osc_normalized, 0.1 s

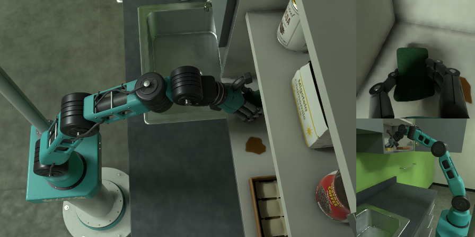R 664 -8 1420, 83 -1 -56, 11 -98 17, 44, tips 0 -33 122, 19 26 123, 0 25 124, -19 24 124. Camera 421 -395 2296, 4 38 -92, 100 -9 0

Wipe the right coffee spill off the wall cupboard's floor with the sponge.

[0.059, 0.026, 0.001, 0.000, 0.000, 0.000, 0.46, 0.000, 0.000, 0.000, 0.000, 0.000, 0.000, 0.000, 0.000, 0.000, 0.000, 0.000, 0.000]
